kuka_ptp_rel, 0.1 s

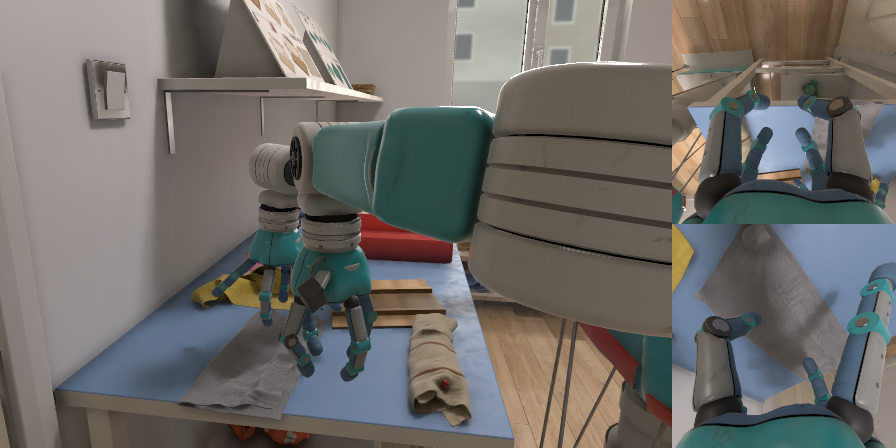R joints 98 14 -74 47 89 -88 -36, 582 -7 71, 5 1 -100, 3 100 1, 70, tips 0 -40 123, 95 0 110, 0 43 123, -96 0 109. L joints 95 59 -77 105 -81 87 108, 468 197 110, 0 0 -100, 74 67 0, 44, tips 0 29 123, 29 0 123, 0 -29 123, -29 0 123. Torso joints 297. Base. Camera 405 646 371, 12 -96 -24, -99 -13 0

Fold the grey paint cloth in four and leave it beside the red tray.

R: PTP_REL {A1 0.03, A2 -1.02, A3 0.04, A4 -1.75, A5 -0.14, A6 0.39, A7 -0.22}
R: GRIP(60.5)
R: SET_thumb({thumb_x 0.0, thumb_y 1.2, thumb_z 0.0})
L: GRIP(44.3)
